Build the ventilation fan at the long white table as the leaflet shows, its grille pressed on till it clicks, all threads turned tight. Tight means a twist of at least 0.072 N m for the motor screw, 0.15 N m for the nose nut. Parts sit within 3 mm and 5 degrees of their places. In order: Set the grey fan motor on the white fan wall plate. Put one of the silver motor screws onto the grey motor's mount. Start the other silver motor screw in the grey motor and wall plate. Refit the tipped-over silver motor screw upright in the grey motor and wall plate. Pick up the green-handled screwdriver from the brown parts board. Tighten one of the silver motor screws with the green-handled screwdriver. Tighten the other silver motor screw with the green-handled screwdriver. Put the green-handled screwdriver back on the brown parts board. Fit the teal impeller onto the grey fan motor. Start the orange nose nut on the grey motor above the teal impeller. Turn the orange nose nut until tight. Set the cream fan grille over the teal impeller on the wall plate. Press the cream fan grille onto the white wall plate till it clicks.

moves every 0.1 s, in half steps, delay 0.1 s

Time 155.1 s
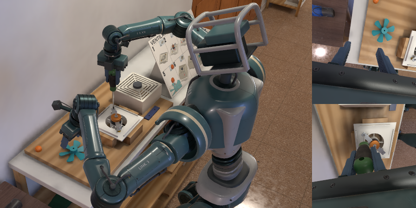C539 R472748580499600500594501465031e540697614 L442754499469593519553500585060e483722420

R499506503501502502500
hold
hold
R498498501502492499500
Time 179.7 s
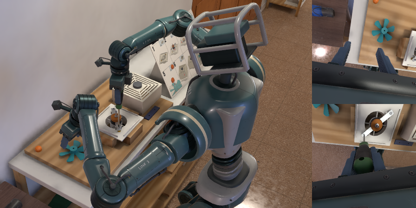C539 R481747551499600499508501600031e536690603 L442754499469593519553500585060e483722420

R501500502499380498500
R499500503499380498500
R498500501500378500500
R498500501500378500500
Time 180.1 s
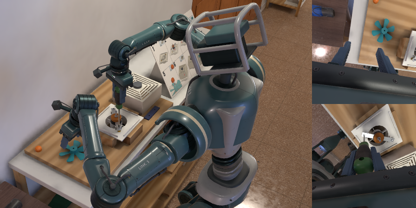C539 R481747551500600498422501562031e534697605 L442754499469593519553500585060e483722420

R500500500500380500500
R500500500499380498500e495512499
R500500500499378498500
R497500499500380500500
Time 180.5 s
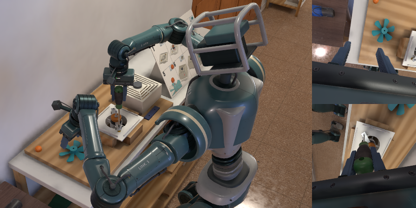C539 R480747552500600499400500491031e533700605 L442754499469593519553500585060e483722420

R497500499500380500500
R499500498499378498500
R499500498499378498500
R499504498500388500500
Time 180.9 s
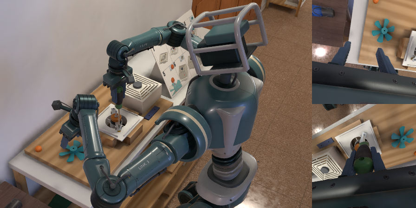C539 R480747552501600499443500418031e532703605 L442754499469593519553500585060e483722420

R500510500500428500500
R500512500500480500500
R501510502502544499500
R501508502502594499500
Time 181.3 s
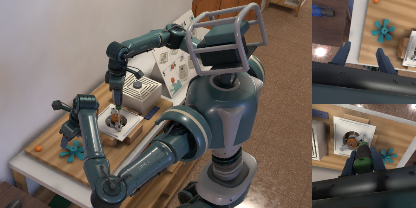C539 R480748551501600500491500400031e531705604 L442754499469593519553500585060e483722420

R502506503502618499500
R502506503501624502500
R501506502503626501500
R501506502502626499500e507480500
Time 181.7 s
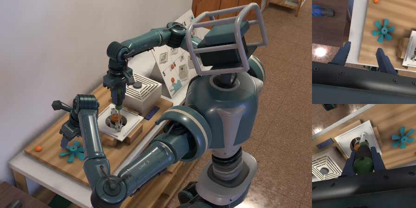C539 R480748552501600499426500433031e532704605 L442754499469593519553500585060e483722420

R501506502502626499500
R503508501501624502500
R502508499501626502500
R502508499501626502500
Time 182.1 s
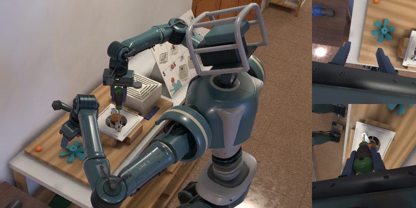C539 R481748552500600499401500515031e534699605 L442754499469593519553500585060e483722420

R499506498500626500500
R499506498500624500500
R499506498501624502500e508472491
R499506498501626502500
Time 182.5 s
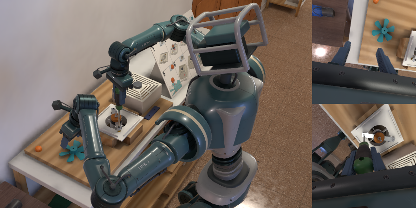C539 R481748551499600499449501586031e535696604 L442754499469593519553500585060e483722420

R497506499501626502500
R497506499501626502500
R497506499501624502500
R496506500501626502500
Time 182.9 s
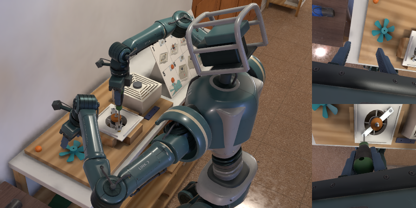C539 R481748551499600500534501594031e536690602 L442754499469593519553500585060e483723420

R497506502503626501500
R497506502503626501500e509468476
R497506502504626502500
R497506502504618502500
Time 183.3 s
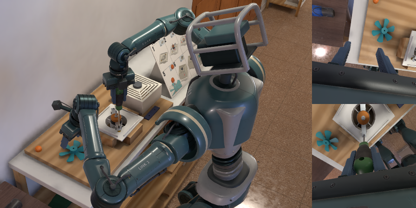C539 R480748551500600500594500533031e538685598 L442754499469593519553500585060e483723420

R498506504503578501500
R498506504
hold
hold
